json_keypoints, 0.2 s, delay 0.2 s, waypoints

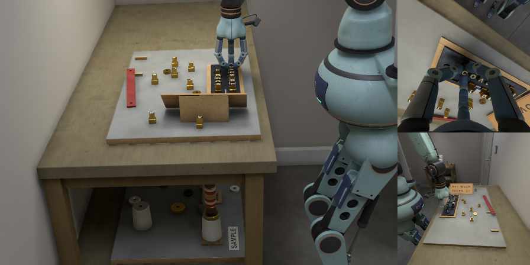R 351 -80 55, 1 0 -100, 1 100 0, 10, tips 0 -11 146, 11 6 147, -14 7 147. Base. Camera 390 1538 722, 4 -87 -49, -100 -2 -4
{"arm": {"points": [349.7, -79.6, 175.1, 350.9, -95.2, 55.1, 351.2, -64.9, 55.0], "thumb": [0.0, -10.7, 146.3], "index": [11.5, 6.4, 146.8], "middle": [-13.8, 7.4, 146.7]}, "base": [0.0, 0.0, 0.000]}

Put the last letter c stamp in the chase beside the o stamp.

{"arm": {"points": [349.7, -79.6, 174.1, 351.0, -96.0, 54.1, 351.4, -63.9, 54.0], "thumb": [0.0, -13.0, 146.3], "index": [13.5, 7.3, 146.8], "middle": [-15.9, 8.4, 146.7]}, "base": [-0.7, 0.3, 0.000]}
